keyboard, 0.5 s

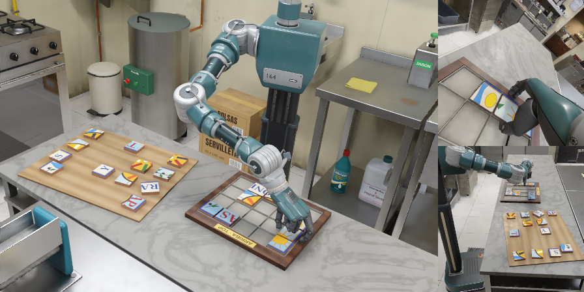R 260 867 993, 0 100 0, 82 0 -57, 62, tips 14 8 124, 23 85 126, 7 85 125, -10 40 60, -21 40 55. Base. Camera 897, 3 52 85, 100 -6 0

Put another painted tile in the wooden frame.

> a25 r28 w6 thumb 1 0 0 ring 0 0 3 little 0 0 1
